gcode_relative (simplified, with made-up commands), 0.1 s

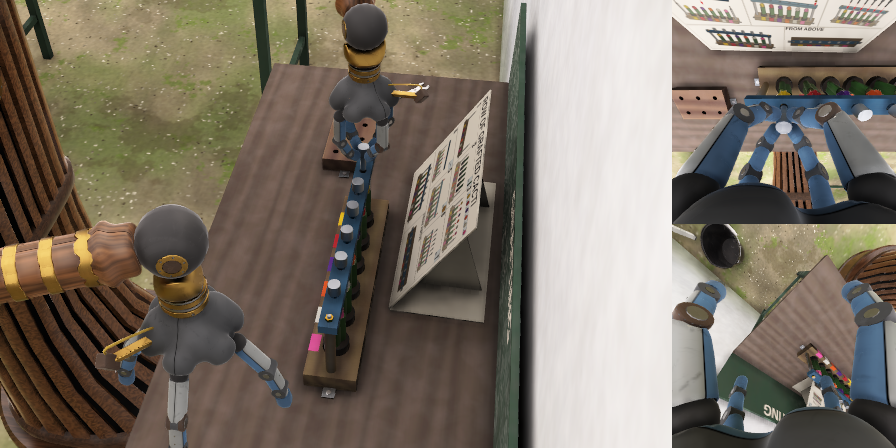R 558 -595 380, 0 0 -100, 0 100 0, 195, tips 0 -110 179, 109 0 179, 0 109 179, -109 0 179. L 674 91 242, 0 0 -100, 70 -71 -1, 18, tips 0 19 178, 19 0 179, 0 -19 178, -19 0 179. Base. Camera 859 -1196 1328, -13 69 -71, 99 17 -2

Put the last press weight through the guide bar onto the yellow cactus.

T2 G91 G1 X-0.3 Y-0.2 Z-9.4 A0.0 B0.0 C0.0 S3.9
